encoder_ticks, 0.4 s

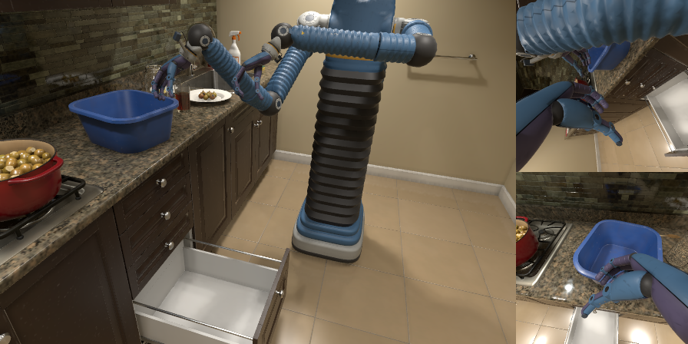R joints 52 8 19 84 -30 -97 83, 891 -591 1002, 63 7 -77, -21 -95 -25, 56, tips 15 6 144, 23 77 142, 6 77 142, -11 78 137. L joints 90 2 -86 82 58 -58 9, 769 -312 999, 42 10 -90, -33 94 -5, 56, tips 15 -6 144, 24 -77 142, 6 -77 143, -10 -78 137. Torso joints 464. Camera 1909 70 1335, -84 -26 -47, -31 95 3
2638,2142,2269,3005,1704,943,2995,56,15,6,144,23,77,142,6,77,142,-11,78,137,3067,2074,1071,2982,2707,1386,2147,56,15,-6,144,24,-77,142,6,-77,143,-10,-78,137,464

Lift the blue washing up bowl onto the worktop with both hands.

done
